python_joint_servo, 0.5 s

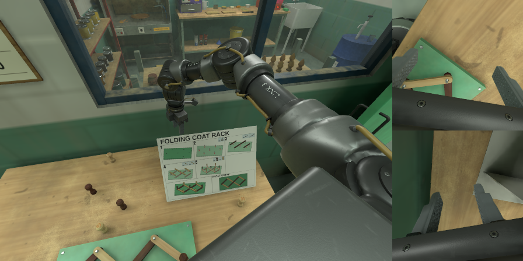R joints 94 19 -121 62 -64 17 43, 640 -264 195, 0 1 -100, -100 -5 0, 47. L joints 93 74 -122 125 -65 -16 -125, 331 450 163, 0 0 -100, 99 13 0, 110. Torso joints 892. Base. Camera 118 -42 769, 59 -36 -72, -52 -85 0
right.servo_j([1.637, 0.337, -2.119, 1.090, -1.116, 0.294, 0.751])
right.gripper.move(0.047)
left.servo_j([1.624, 1.287, -2.128, 2.184, -1.140, -0.271, -2.182])
left.gripper.move(0.110)
torso.move(0.892)
base.move(0.000, 0.000, 0.000)

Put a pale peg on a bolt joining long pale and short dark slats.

right.servo_j([1.664, 0.589, -2.160, 1.172, -1.099, 0.274, 0.590])
left.servo_j([1.622, 1.287, -2.128, 2.180, -1.137, -0.271, -2.186])
